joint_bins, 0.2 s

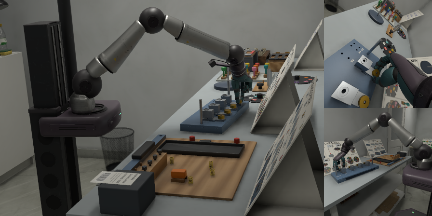R joints -13 50 5 66 37 52 -84, 629 265 54, 0 -2 -100, 19 98 -1, 21, tips 15 29 125, 24 65 126, 7 65 126, -10 40 66, -21 39 60. Torso joints 576. Base. Camera 718 -1792 568, -19 95 -25, 98 18 -6

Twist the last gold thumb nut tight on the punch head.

128 128 128 128 128 128 128 14 128 126 128 129 124 128 128 129 127 128 128 128 128 128 128 128 128 128 128
